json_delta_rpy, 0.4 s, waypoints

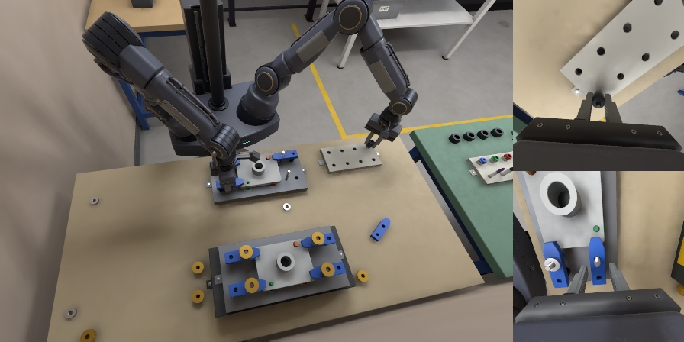R 386 -79 83, 0 0 -100, 99 -15 0, 40. L 379 515 50, 0 -1 -100, -80 -59 1, 21. Base. Camera 769 -155 833, -45 21 -87, 34 94 6

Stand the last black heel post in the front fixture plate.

{"right": {"position": {"x": -17.9, "y": -72.0, "z": 19.3}, "rotation": {"roll": -0.1, "pitch": 0.0, "yaw": -12.1}, "grip": 0.40}, "left": {"position": {"x": 7.7, "y": -59.6, "z": 40.8}, "rotation": {"roll": 0.2, "pitch": -0.4, "yaw": 0.0}, "grip": 0.00}, "base": {"forward": 0.1, "left": -0.1, "turn_left": 0.0}}
